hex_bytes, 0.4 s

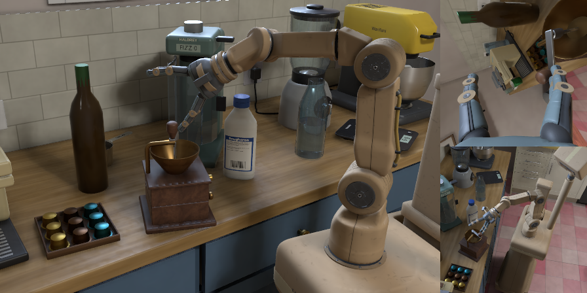R -100 313 937, -81 55 20, 52 83 -19, 106, tips 0 -64 122, 10 63 123, -10 64 123. Camera 611, 1 41 91, 100 -2 0

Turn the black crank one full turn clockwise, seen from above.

75D69DA348008008000008008008008008008008007F27FD
